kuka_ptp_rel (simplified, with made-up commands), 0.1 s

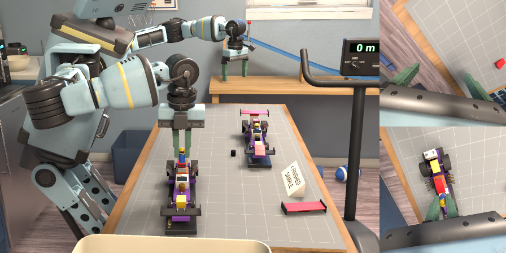R joints 110 95 -75 109 95 -102 -70, 350 -540 132, -1 1 -100, 100 -10 -1, 15. L joints 125 35 -96 72 -82 94 -17, 604 260 142, 0 0 -100, -80 -60 0, 110. Torso joints 437. Base. Camera 334 -1452 528, 4 94 -34, 100 -4 -1

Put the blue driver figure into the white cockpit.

R: PTP_REL {A1 0.69, A2 0.23, A3 -2.74, A4 -0.09, A5 -0.67, A6 1.70, A7 -0.94}
R: GRIP(0.0)
L: PTP_REL {A1 -0.25, A2 -0.07, A3 -0.06, A4 -0.12, A5 -0.04, A6 -0.13, A7 -0.06}
SET_torso({t1 1.1})
